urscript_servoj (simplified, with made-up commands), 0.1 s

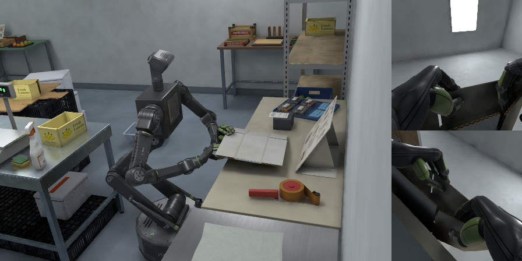R joints -5 50 -41 122 -108 -39 120, 425 -147 846, 94 23 -24, 16 33 93, 14, tips 15 32 124, 21 61 125, 4 62 125, -13 62 122, -27 64 109. L joints 31 27 -74 98 -130 -58 148, 425 -50 912, 72 -66 20, 25 -3 -97, 0, tips 16 -34 123, 21 -48 125, 4 -45 123, -13 -47 122, -28 -49 109. Torso joints 315. Base. Camera 865 -1900 1845, -29 86 -42, 96 28 -9
right: servoj([-0.0872, 0.8751, -0.7078, 2.1272, -1.8887, -0.6769, 2.0885])
right: rq_move(217)
right: set_thumb([0.015, 0.032, 0.124])
right: set_index([0.021, 0.061, 0.125])
right: set_middle([0.004, 0.062, 0.125])
right: set_ring([-0.013, 0.062, 0.122])
right: set_little([-0.027, 0.064, 0.109])
left: servoj([0.5459, 0.4792, -1.2971, 1.7123, -2.2607, -1.0038, 2.5842])
left: rq_move(255)
left: set_thumb([0.016, -0.034, 0.123])
left: set_index([0.021, -0.048, 0.125])
left: set_middle([0.004, -0.045, 0.123])
left: set_ring([-0.013, -0.047, 0.122])
left: set_little([-0.028, -0.049, 0.109])
set_torso([0.315])
set_base([0.000, 0.000, 0.0000])

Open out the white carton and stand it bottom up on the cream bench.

right: servoj([-0.0304, 0.9209, -0.7408, 2.0877, -1.9538, -0.6759, 2.2182])
right: rq_move(218)
right: set_thumb([0.015, 0.033, 0.124])
right: set_index([0.021, 0.062, 0.125])
right: set_middle([0.004, 0.061, 0.125])
right: set_ring([-0.013, 0.062, 0.121])
right: set_little([-0.027, 0.065, 0.109])
left: servoj([0.5475, 0.4778, -1.2980, 1.7088, -2.2654, -1.0099, 2.5867])
left: set_thumb([0.017, -0.066, 0.108])
left: set_index([0.018, -0.026, 0.112])
left: set_middle([0.005, -0.034, 0.115])
set_base([0.000, 0.000, 0.0002])
